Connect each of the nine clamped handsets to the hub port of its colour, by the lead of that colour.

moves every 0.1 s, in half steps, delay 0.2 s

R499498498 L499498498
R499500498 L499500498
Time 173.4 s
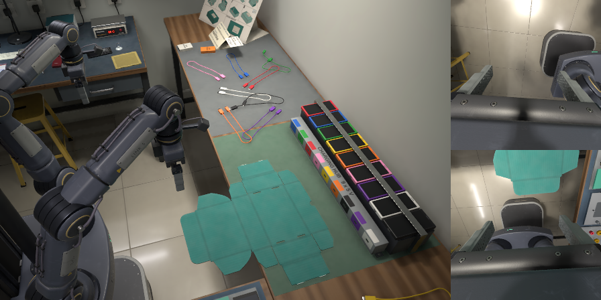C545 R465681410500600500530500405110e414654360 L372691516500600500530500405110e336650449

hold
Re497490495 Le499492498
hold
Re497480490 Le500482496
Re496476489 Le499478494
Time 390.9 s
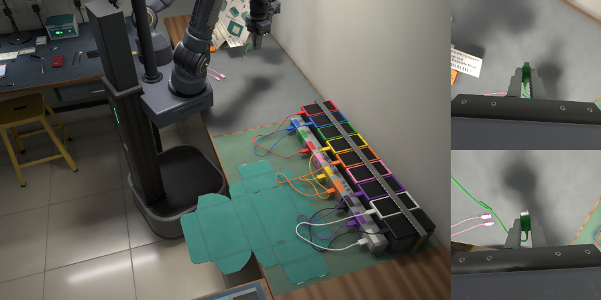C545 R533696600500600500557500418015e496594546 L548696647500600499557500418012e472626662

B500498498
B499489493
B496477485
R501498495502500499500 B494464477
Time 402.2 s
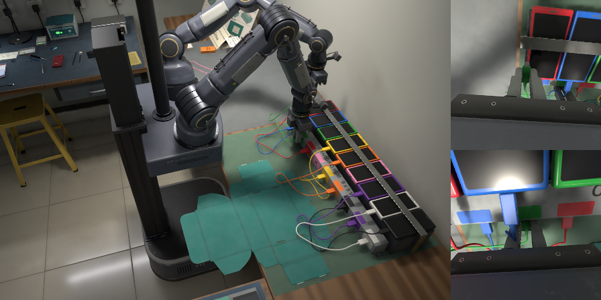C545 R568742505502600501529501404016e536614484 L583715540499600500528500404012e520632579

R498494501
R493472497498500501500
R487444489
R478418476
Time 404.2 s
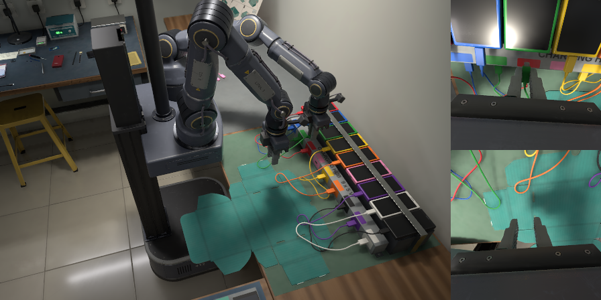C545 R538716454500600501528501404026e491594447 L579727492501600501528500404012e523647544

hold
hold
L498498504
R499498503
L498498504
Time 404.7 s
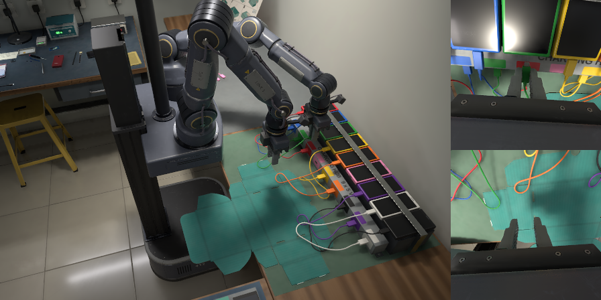C545 R538716454500600500528500404026e491594447 L579728492501600501528500404012e524648543

hold
hold
L498498501
L505498504
L513496506
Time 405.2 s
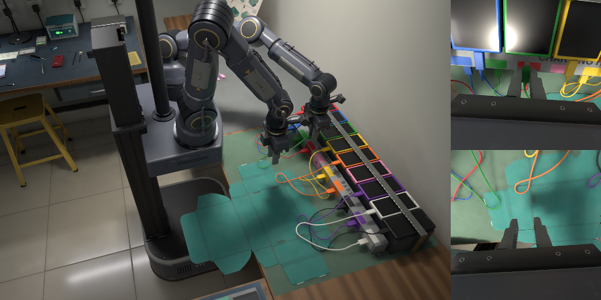C545 R538716454500600500528500404026e492594447 L580728492501600501528500404012e524648544

L514496508
L511498507
L511498507
L517496509
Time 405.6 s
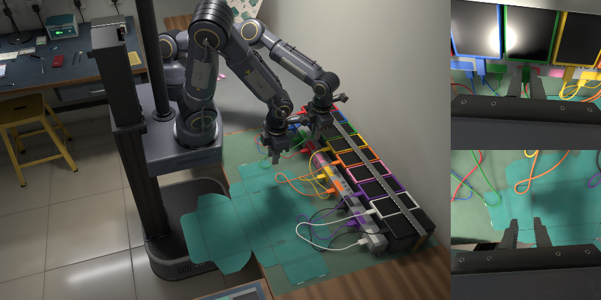C545 R538716454500600500528500404026e492594447 L582728493501600500528500404012e524650543

L523496512
R499500503 L527496514500500496500
L527496514
hold
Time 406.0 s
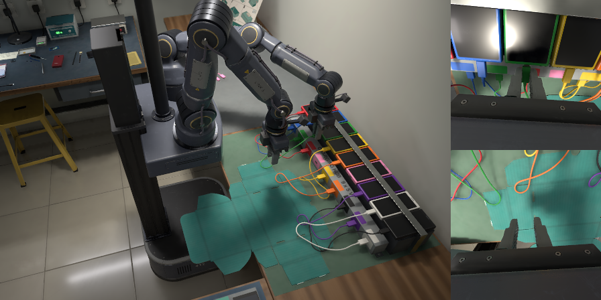C545 R537716454500600500528500404026e492594447 L583727493498600500528500404012e525654542

hold
hold
L524494513
L527494514
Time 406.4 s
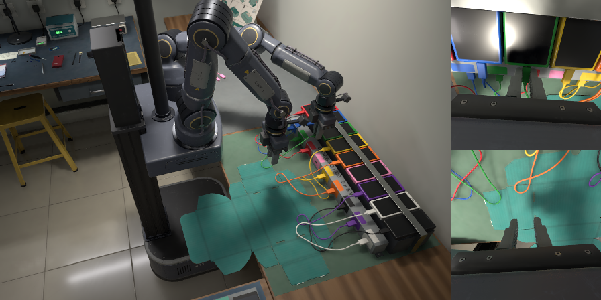C545 R537716454500600500528500404026e492594447 L583727494498600500527500404012e525654542

L527494514
hold
hold
L518496510
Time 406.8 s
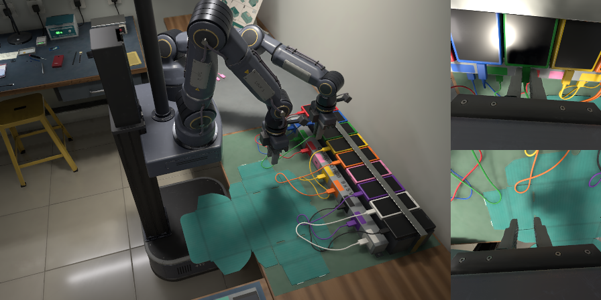C545 R537716454500600500528500404026e492594447 L584727494498600500528500404012e525655541

L509498506
L499498503
L493500500
L491500501
hold
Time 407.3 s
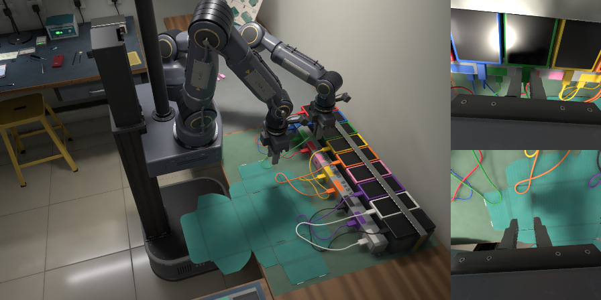C545 R538716454500600500529500404026e492594447 L584728494500600500528500404012e525652543

hold
L497498502500500500500
hold
hold
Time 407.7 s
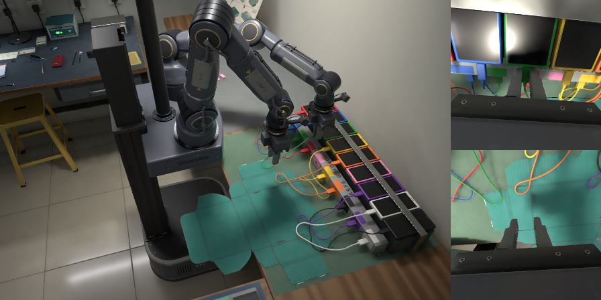C545 R538716454500600500529500404026e492594447 L584728494502600500528499404012e524650543

L496498500
L497498502
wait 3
L497498502500500500511
hold
hold
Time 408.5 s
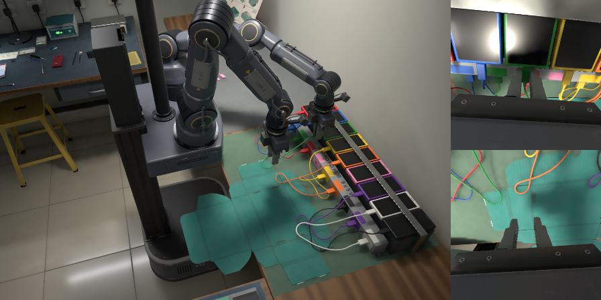C545 R538716454500600500528500404026e492594447 L584728494502600500528499404012e524650543

hold
R498498501500500500497
L493484504
L484464512500502500500
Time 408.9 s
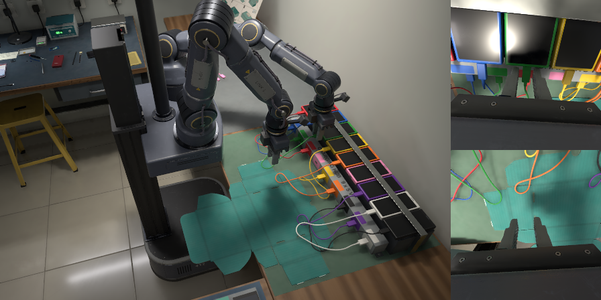C545 R538716454500600500528500404026e492594447 L584728494502600500528500404023e524650543

R497498502 L469454537500508500500
L449462570501516502503
R496498516500504500500 L436472595501524502500
R493498539500508500500 L432484600498528501500
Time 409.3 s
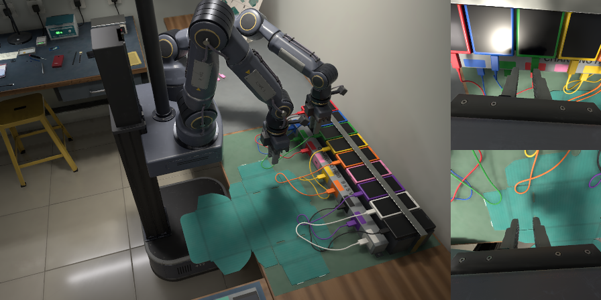C545 R538716454500600501528501404023e492594447 L578720501502600501522500402023e522638553

R487500568500514500500 L430492601498530501500e470442605
R485502595499520498500 L431494602501530502500e467454600
R480502615500526500500 L429496606501530502500
R479502620500528500500 L429496603501530502500
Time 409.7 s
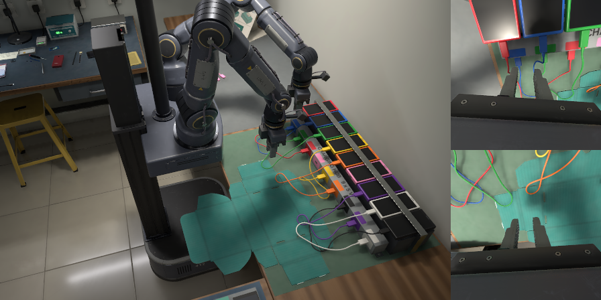C545 R536716464500600500521500402023e493594448 L565718520502600500504500400026e518627569

R477502621500530500500 L428498604501530502500
R475502620500530500500 L429498603501530502500
R473500621503530501500 L429500603499530503500
R472500620503530501500 L430500601498530501500e434478577
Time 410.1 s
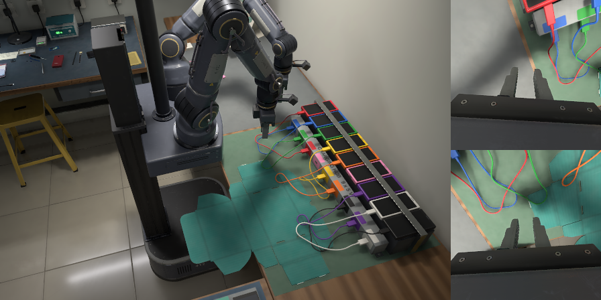C545 R532717492500600499498499400023e502593461 L549718544501600500479500402026e504616593

R467502620502530499500 L429500603500530500500e428480574
R464502618502530499500 L429502603501528502500
R462500614503530501500 L430502601501528502500
R458500612501530502500 L432504600500530500500
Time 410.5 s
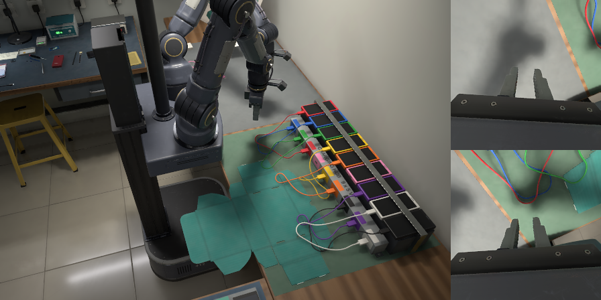C545 R527718514500600499480499402023e504593474 L537718563501600499461500408026e493612605

R453500612500530500500 L430504601500530500500
R452500611502530499500 L432506600501530502500
R448498608503528501500 L433508599503530501500
R444498609503528501500 L432512600503530501500
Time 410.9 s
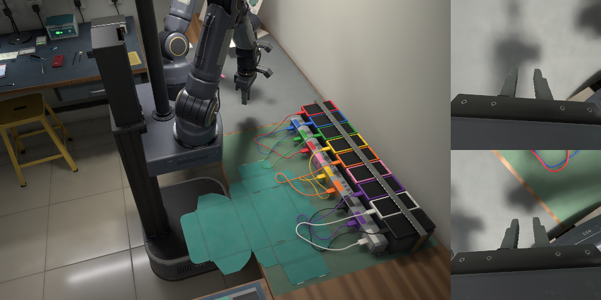C545 R518718538500600499459499409023e501595493 L522719585501600499443499418026e475608614

R443498607500530500500 L432516600501530502500
R443500602500530500500 L432522597500528500500
R442502601503524501500 L436532592502524499500e453508519
R442502593503516501500 L441544585503516501500
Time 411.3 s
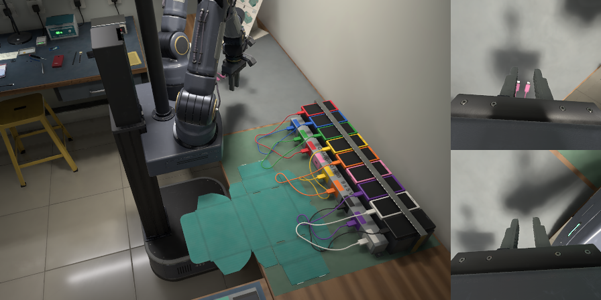C545 R506718561500600499441499420023e493599510 L508723606500600499426499432026e459605618

R454500575502510499500 L459546560501510502500
R467500553 L476544533
R479502531 L488530512
R490500511501500502500 L497512502
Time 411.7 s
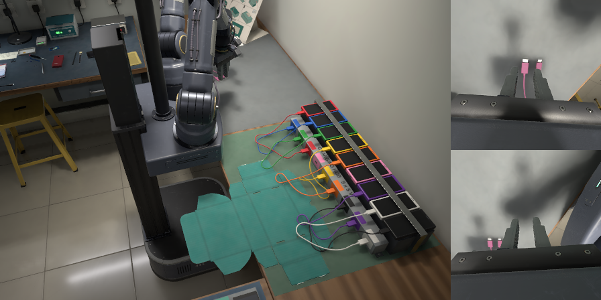C545 R495718580501600499432500427023e483606524 L498733622499600499420499441026e453610624

hold
hold
hold
hold
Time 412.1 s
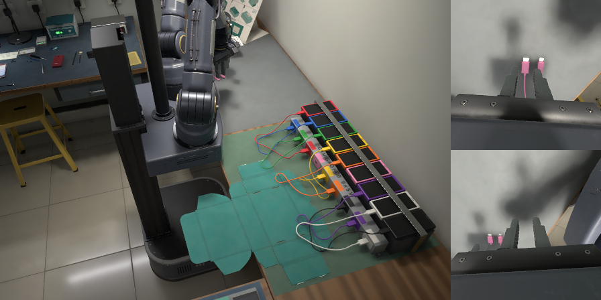C545 R494719582500600500432500427023e483607525 L497735623499600500420499441026e454611625

hold
R501500495 L501498495
hold
R500498496
hold
L498498497
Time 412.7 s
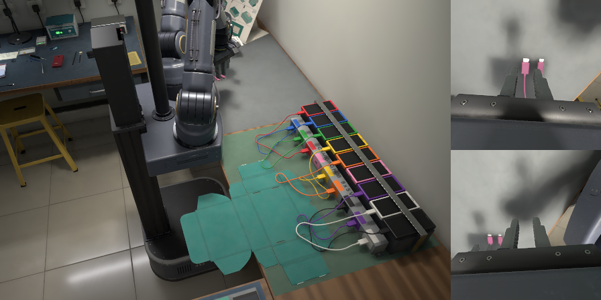C545 R494719582500600500432500427023e483607524 L498735623499600500420499440026e455611625

L497502499
L491518508
L484536517
L486548515
L491552508
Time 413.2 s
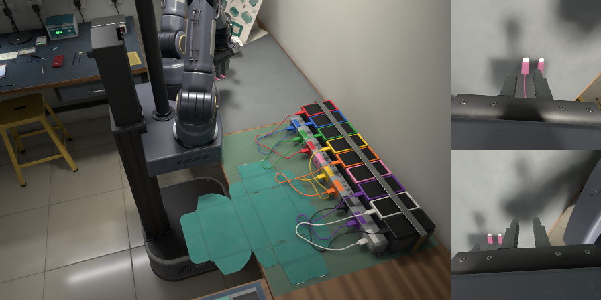C545 R494718581500600500432500427023e483607524 L497736623499600500420499441026e455612626

L496542500
L499528498
L501512497
L499504498
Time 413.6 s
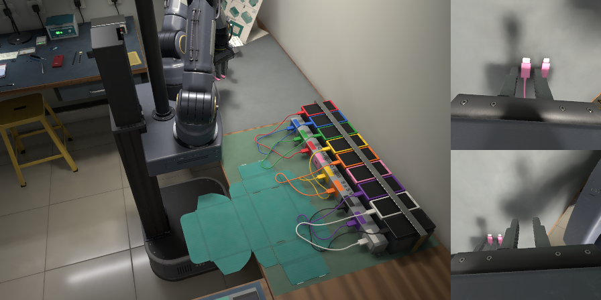C545 R494719582500600500432500427023e483607524 L495747626499600499420499441026e460618632

hold
L499498498502500499474
hold
hold
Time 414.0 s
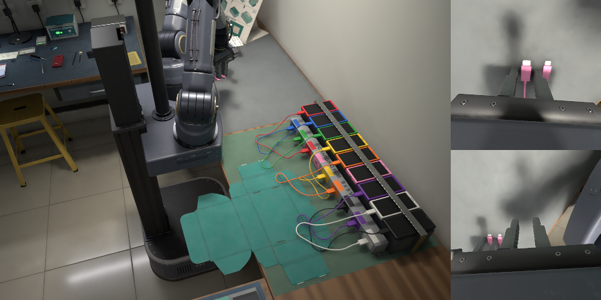C545 R494719582500600500432500427023e483607524 L495748626499600500420499440026e461619632

hold
hold
hold
hold
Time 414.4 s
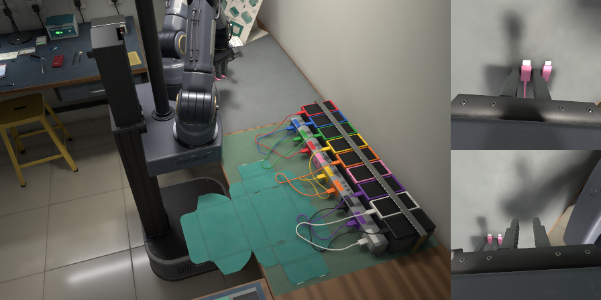C545 R494719582500600500432500427023e483607524 L495748626500600500420500441016e461619632

hold
L496478500
L488456507500502500500
L464450529500516500500
R498500501 L440460552499532498500
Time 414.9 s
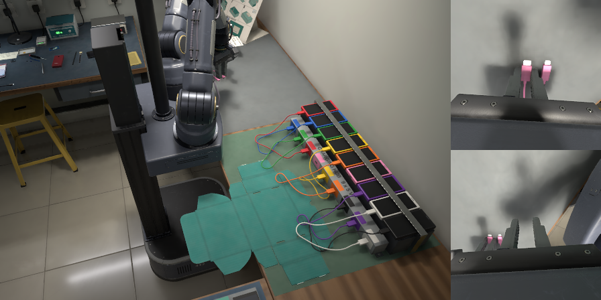C545 R494719582500600500432500427023e483607524 L495745626500600500420500441015e458616630

R494502520500502500500 L423468570499542498500
R489506544500506500500 L416472574500546500500
R484512570500508500500 L416474574501548502500
R481520593502512499500 L414474575500548500500
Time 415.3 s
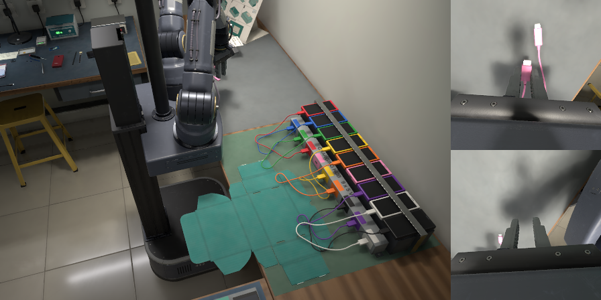C545 R493719585500600500431500428023e483610527 L482738638500600500408500460015e442611626

R479524604502512499500 L416478574500548500500e439502488
R477528605502514499500 L414482575502548499500
R478530600500512500500 L422490568500542500500
R481528589500512500500 L434502556500534500500
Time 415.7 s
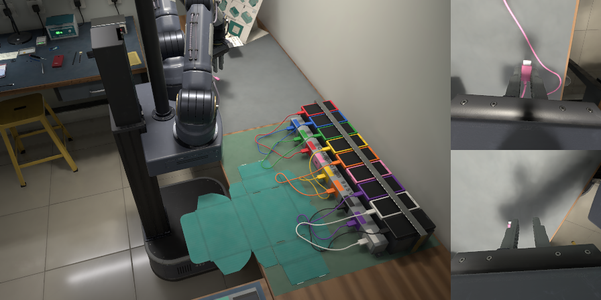C545 R490723605500600500425500434023e479624541 L464733654500600500400500494015e429611623

R486524567 L456516539501520502500
R491518543 L475524520501508502500
R496508521 L490516506
hold
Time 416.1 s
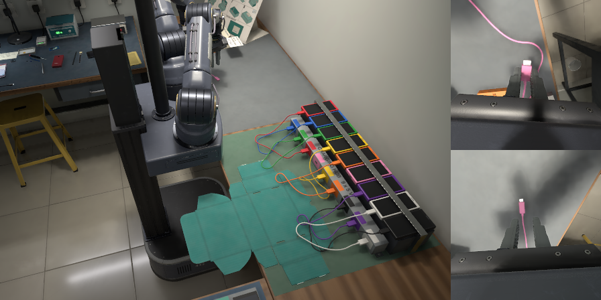C545 R486729620500600499421499439023e478639549 L453734665500600499401500513015e424614624

L501498497502500499500
hold
hold
R508522490502506499500 L499498498
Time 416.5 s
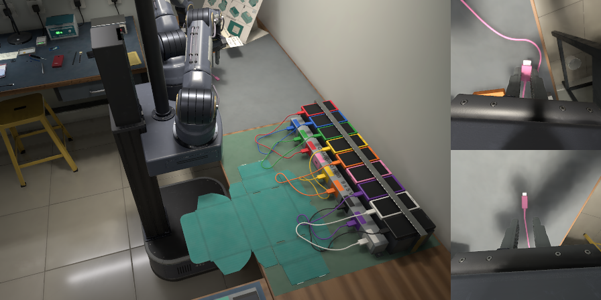C545 R486730623500600499421500439023e478642551 L452736666500600500401500514015e423616626

R515548482502512499500
R516568481500512500500
R511570487501510502500
R506560491
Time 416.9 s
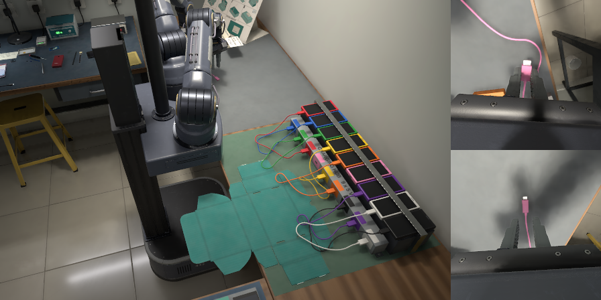C545 R487735622500600500419500442023e478643551 L452736666500600500401500514015e423616626

R501540495
R499518498
R499506498
hold
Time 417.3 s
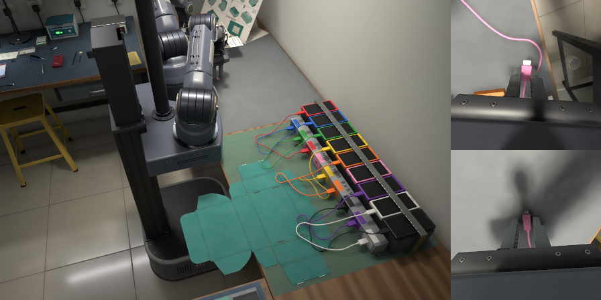C545 R489747620500600500416500446023e480649553 L452736666500600500401500514015e423616626

R498498497500500500477
hold
R499498498
hold
hold
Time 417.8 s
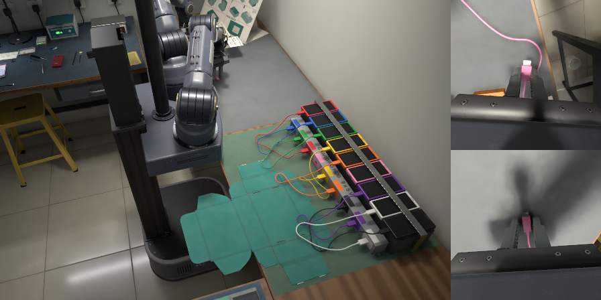C545 R489748620500600500416500446023e480649553 L452736666500600500401500514015e423616626

hold
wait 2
R505476490499498498500 L512494481500492500500
R514454480499494498500 L528488462500480500500
R534438456502482499500 L547478439500464500500
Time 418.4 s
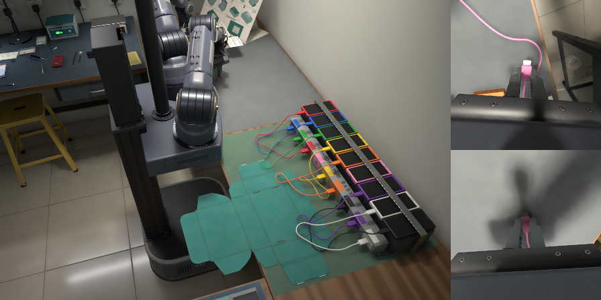C545 R489748620499600500416500446012e480649553 L452736666500600500401500514015e423616626

R554438430500470500500 L560472422500450500500
R566440416500460500500 L570466411500440500500
R568442415500456500500 L575460408500436500500
R568442415500454500500 L574456406498434501500
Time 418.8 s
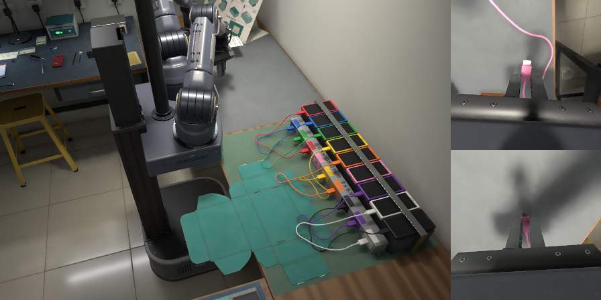C545 R498736610500600500426501433012e486631545 L462732652500600500401500485015e433607619

R567442413498452501500 L574454406498432501500
R568440412497452499500e561438426 L572452407499432498500
R568440415499454498500 L572452407499434498500
R568442415500454500500 L571452408500434500500
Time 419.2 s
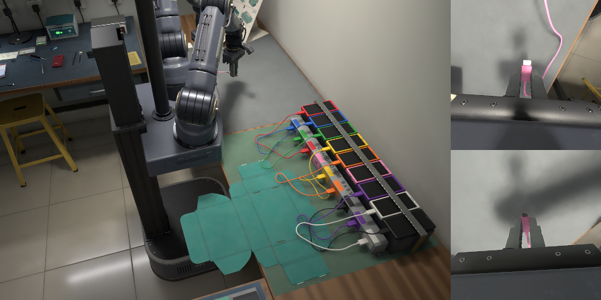C545 R512724592500600500452500412012e498615530 L478723633499600500419500441015e439599609

R567444413500454500500 L574450409500432500500
R568444412500452500500 L574450409499432498500
R568446412497452499500 L574450409497434499500
R571448413497454499500 L574452409497432499500
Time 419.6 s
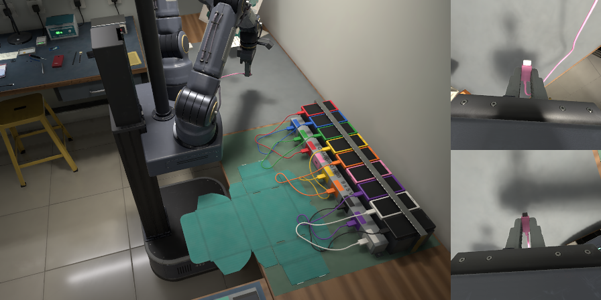C545 R525714577500600501480501402012e506608516 L492714617500600501450501413015e441597604

R570450411500454500500 L574452409500432500500e533514531
R569452409500452500500 L574454406500432500500
R570458411500454500500 L572458407500434500500
R574462409498454501500 L576460405499434498500
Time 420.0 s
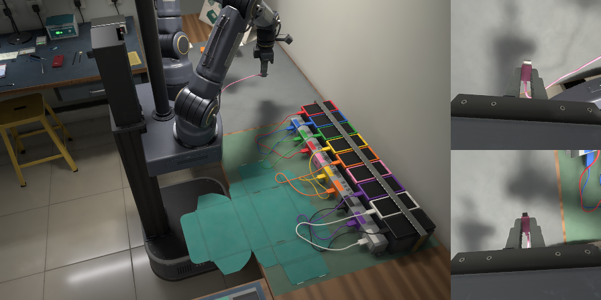C545 R540703558500600501514501401012e513601498 L507704598500600500496500400015e446598606

R574466406499454498500 L576464405499436498500
R568474412499464498500 L570472411500450500500
R563480418500476500500 L564478417500466500500
R550488435500488500500 L551486434499482498500
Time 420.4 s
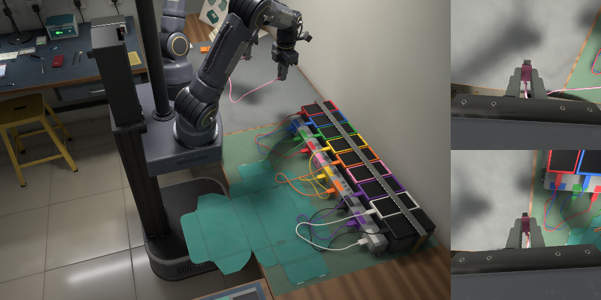C545 R555695539500600501546501411012e516599482 L523695578500600500542500409015e461602611

R534494456 L535494453499492498500
R514498477 L515498479
L503498493
hold
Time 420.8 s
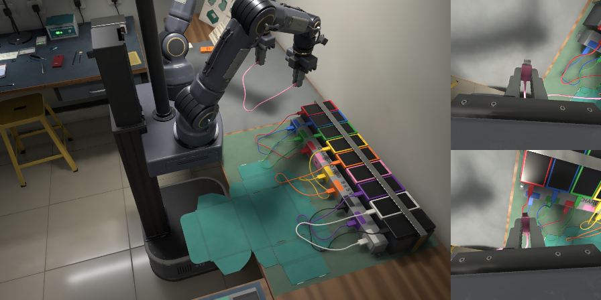C545 R566692526500600501556501417012e518600474 L534692564500600500556500417015e477605608

hold
hold
hold
R498498501
L498500501
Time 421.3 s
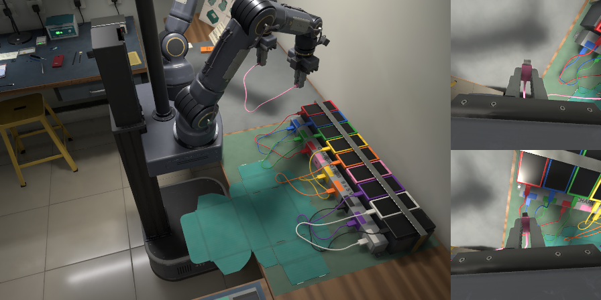C545 R567692525500600500556500417012e518600473 L535692563500600500556500417015e478605608

R498500501
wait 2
R497498499 L497498499
B500497498
B502489493
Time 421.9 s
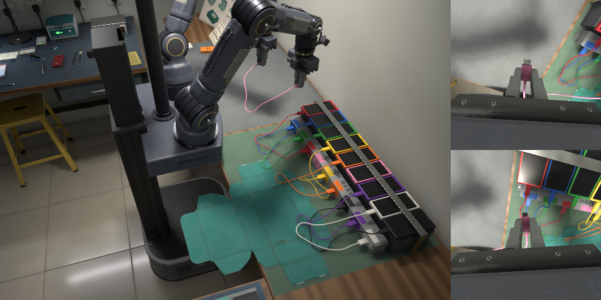C545 R567692525500600500556501417012e518600473 L535692564500600500556500417015e478605608

B503477485
B504464477
B505453471
B506444466
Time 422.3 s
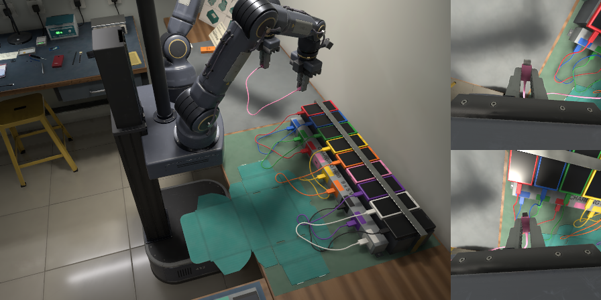C545 R570692513500600500552500415012e520600463 L540692553500600500553500415015e485605599

B506439462
B506435459
B506434458
B506435459
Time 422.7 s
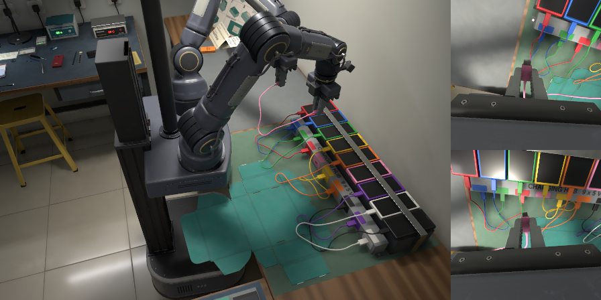C545 R578692476500600500543500410012e522600432 L553692519500600500543500410015e502605571

B506441463
B506447467
B505456472
B504468479
